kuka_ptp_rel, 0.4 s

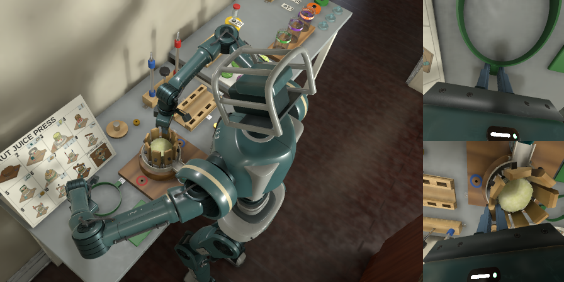R joints 98 17 -106 107 -88 75 -114, 384 -15 180, 2 0 -100, -38 92 -1, 11. L joints 78 63 -113 91 -98 56 -58, 428 383 15, 1 0 -100, -100 0 -1, 18. Torso joints 455. Base. Camera -175 659 1395, 26 -50 -82, -80 -59 11

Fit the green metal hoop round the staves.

R: PTP_REL {A1 -0.83, A2 -0.11, A3 -0.63, A4 -0.07, A5 -1.01, A6 -0.64, A7 0.25}
R: GRIP(6.9)
L: PTP_REL {A1 -0.05, A2 -0.13, A3 0.01, A4 -0.15, A5 0.05, A6 -0.02, A7 -0.03}
L: GRIP(9.4)
